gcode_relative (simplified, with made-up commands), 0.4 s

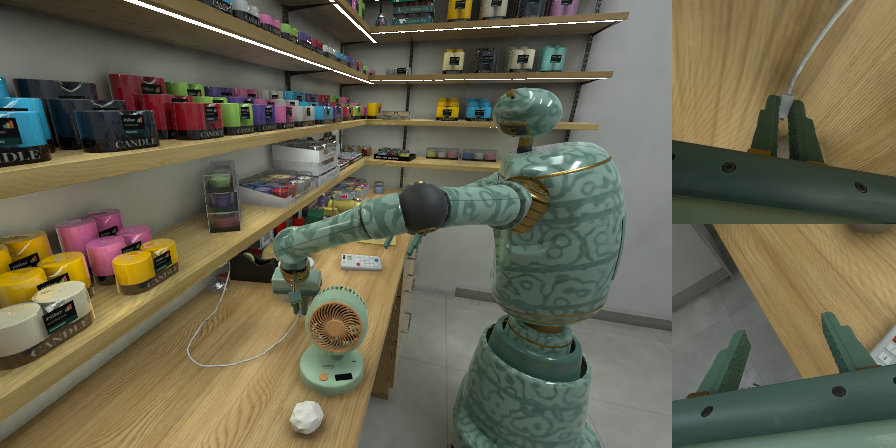R 417 197 121, 9 76 -65, 99 -11 1, 70. L 548 521 39, 10 -23 -97, 92 40 0, 11. Camera 102 1086 526, 49 -80 -34, -85 -52 1

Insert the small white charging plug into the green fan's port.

T2 G91 G1 X0.2 Y0.7 Z4.9 A0.0 B0.0 C0.0 S0.0
